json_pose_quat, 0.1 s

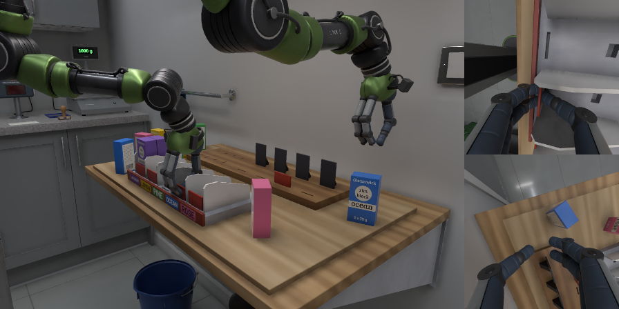R 654 -232 180, -17 -11 -98, -97 21 14, 23, tips 0 -21 146, 12 20 146, -12 20 146. L 301 46 59, -18 -1 -98, 98 -1 -18, 0, tips 0 6 142, 12 -7 146, -12 -7 146. Base. Camera -72 -621 338, 60 76 -25, 78 -62 0
{"right": {"position": [0.654, -0.232, 0.180], "rotation": [0.100, 0.629, -0.771, -0.011], "gripper": 0.023, "thumb": [0.000, -0.021, 0.146], "index": [0.012, 0.020, 0.146], "middle": [-0.012, 0.020, 0.146]}, "left": {"position": [0.301, 0.046, 0.059], "rotation": [0.061, -0.707, -0.701, 0.068], "gripper": 0.000, "thumb": [0.000, 0.006, 0.142], "index": [0.012, -0.007, 0.146], "middle": [-0.012, -0.007, 0.146]}, "base": [0.000, 0.000, 0.000]}

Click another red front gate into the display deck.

{"right": {"position": [0.656, -0.232, 0.179], "thumb": [0.000, -0.020, 0.146], "index": [0.012, 0.019, 0.147], "middle": [-0.012, 0.019, 0.147]}, "left": {"position": [0.300, 0.047, 0.060], "rotation": [0.063, -0.707, -0.701, 0.069], "thumb": [0.000, -0.026, 0.118], "index": [0.012, 0.024, 0.127], "middle": [-0.012, 0.024, 0.127]}}
